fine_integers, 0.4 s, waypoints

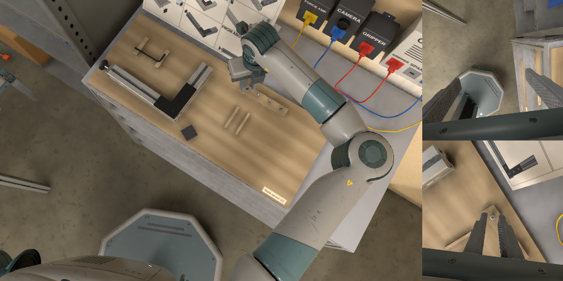R 659 -240 897, 0 -1 -100, 41 -91 1, 22. L 421 331 1040, 0 0 -100, 91 -42 0, 128. Base. Camera 240 -182 1867, 24 2 -97, 15 -99 1
65934,-24038,89711,30651,6633,-17,2201,42133,33106,104044,-26500,-16839,44,12800,0,0,0

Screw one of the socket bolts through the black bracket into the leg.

66106,-24041,88422,30733,6651,-27,2201,42135,33082,104050,-26497,-16839,43,12800,-19,18,4
